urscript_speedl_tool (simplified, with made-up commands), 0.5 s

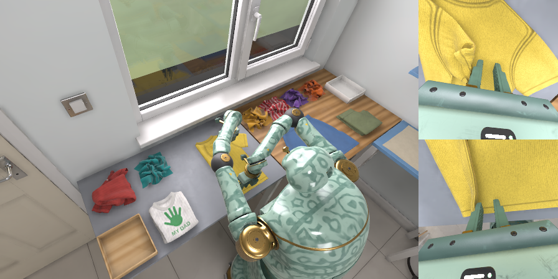R 219 1021 502, -13 99 -8, 82 16 55, 22. L 141 1021 756, -7 100 -5, 83 9 55, 22. Base. Camera 1049, 4 79 61, 100 -5 0

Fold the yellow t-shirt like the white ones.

right: speedl(in_tool([-0.001, 0.116, -0.114, -0.27, 0.00, 0.00]), a=5)
right: rq_move(167)
left: speedl(in_tool([-0.047, -0.008, -0.100, -0.13, 0.00, 0.00]), a=5)
left: rq_move(185)
set_base([0.000, 0.000, 0.000])
